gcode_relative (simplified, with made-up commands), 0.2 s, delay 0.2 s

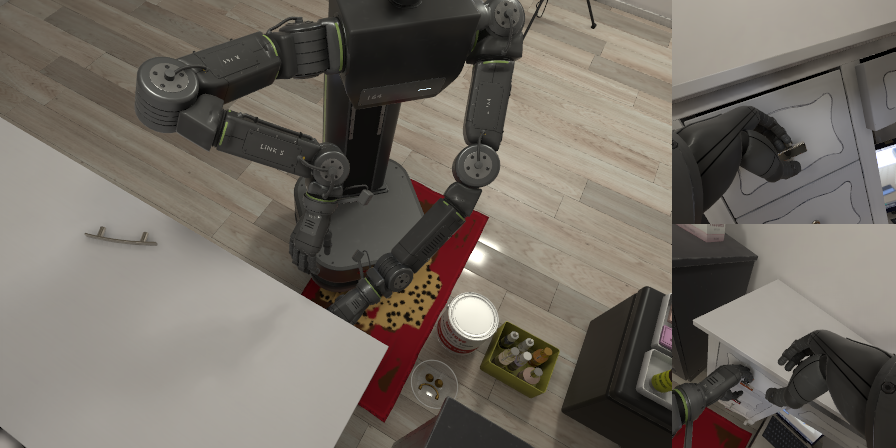R 439 -257 283, 15 13 -98, 71 -70 2, 34, tips 13 16 105, 18 62 105, 3 62 105, -11 63 103, -23 65 92. L 492 -267 77, -4 -64 -77, -62 62 -48, 24, tips 13 -20 105, 17 -58 105, 4 -53 104, -10 -56 101, -23 -60 92. Camera 828 -358 1131, -47 15 -87, 24 97 4

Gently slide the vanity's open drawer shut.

T1 G91 G1 X0.6 Y-0.4 Z-0.2
T2 G91 G1 X-2.3 Y16.1 Z13.6 A0.0 B0.0 C0.0 S55.0
T2 M100 (thumb) 0.0 7.4 -1.0
T2 M100 (index) 0.0 -7.6 0.0
T2 M100 (middle) -0.7 -12.8 -2.8
T2 M100 (ring) 0.4 -10.2 -1.7
T2 M100 (little) 0.0 -7.9 0.0
